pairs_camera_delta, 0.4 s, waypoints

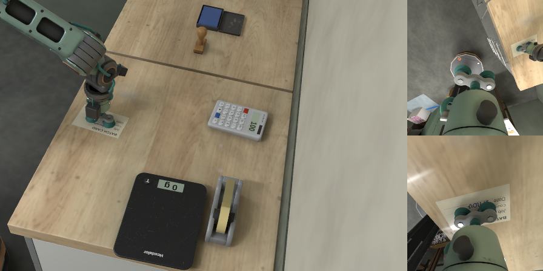R -267 -34 1258, -12 64 76, 95 30 -10, 0. L -434 -356 1148, -11 64 76, 55 67 -49, 40. Camera 1826, 11 -64 -76

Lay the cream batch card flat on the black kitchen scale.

R: position x=+5 y=-32 z=-38 | L: position x=+0 y=+0 z=+0
